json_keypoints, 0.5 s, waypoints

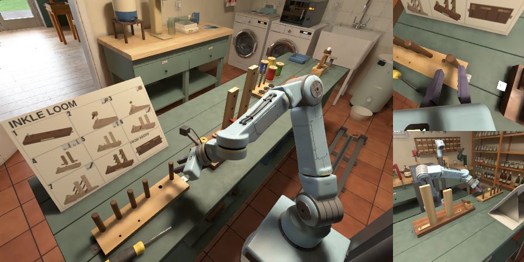R 457 290 102, 66 38 -65, 50 -86 0, 28. Camera 140 576 601, 51 -57 -65, -72 -70 5
{"arm": {"points": [378.1, 243.9, 180.0, 444.8, 311.0, 102.3, 469.3, 269.1, 102.3]}}

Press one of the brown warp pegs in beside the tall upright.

{"arm": {"points": [385.3, 248.1, 172.0, 452.0, 315.3, 94.4, 476.4, 273.4, 94.3]}}
